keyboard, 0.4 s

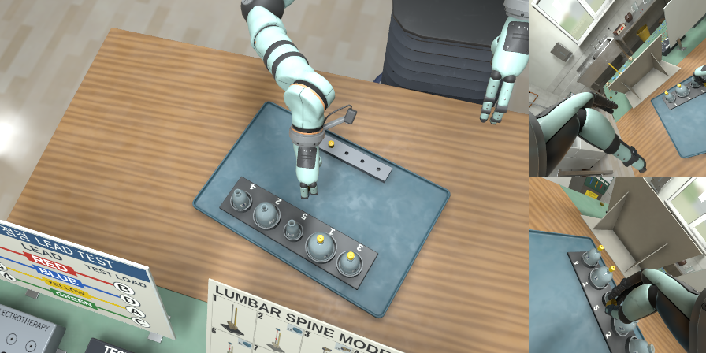R -13 986 430, 0 100 1, -18 1 -98, 6, tips 13 30 104, 20 48 105, 5 49 105. L 261 688 442, 0 100 0, 27 0 96, 81, tips 13 10 103, 18 -89 104, 3 -90 105. Camera 1103, -10 90 42, 99 11 0

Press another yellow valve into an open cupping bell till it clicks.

R> a36 f3 s53 x6
